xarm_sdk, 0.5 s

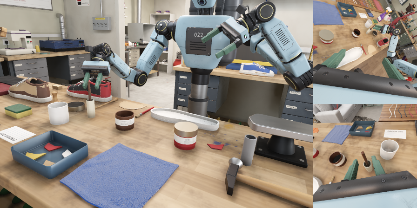R 583 -287 134, 72 35 -60, 43 -90 -1, 40. L 371 142 308, 39 -71 -59, -63 -67 40, 110. Camera 1188 357 359, -83 -45 -33, -49 87 3
right.set_servo_cartesian([582.7, -287.0, 133.8, -179.4, -53.3, 24.9])
right.set_gripper_position(311)
left.set_servo_cartesian([370.6, 141.9, 308.5, 146.1, -44.9, -17.5])
left.set_gripper_position(850)

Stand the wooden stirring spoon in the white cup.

right.set_servo_cartesian([540.1, -310.1, 155.8, -176.0, -45.5, 19.9])
left.set_servo_cartesian([370.4, 141.9, 308.5, 146.1, -44.9, -17.5])
